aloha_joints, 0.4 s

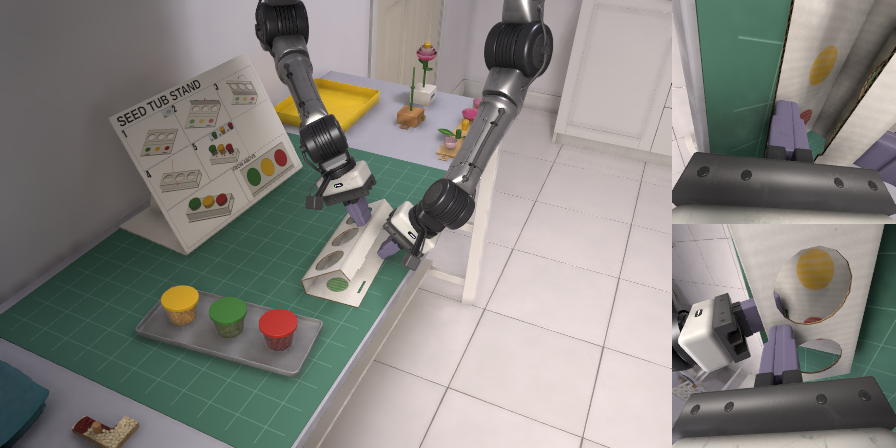R joints -3 2 -29 77 26 -58 29, 331 -5 84, 8 46 -88, -16 -87 -47, 0. L joints 11 6 -35 46 64 -54 -16, 340 47 19, -12 -63 -77, -13 -76 64, 0. Torso joints 627. Base. Camera 1368 145 784, -81 -16 -57, -20 98 1
[0.194, 0.096, -0.607, 0.808, 1.117, -0.937, -0.273, 0.00, -0.046, 0.036, -0.508, 1.346, 0.449, -1.011, 0.504, 0.00, 0.627, 0.000, 0.000, 0.000]

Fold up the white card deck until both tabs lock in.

[0.203, 0.085, -0.603, 0.775, 1.124, -0.928, -0.296, 0.01, -0.028, 0.014, -0.513, 1.278, 0.446, -0.970, 0.491, 0.00, 0.627, 0.000, 0.000, 0.000]
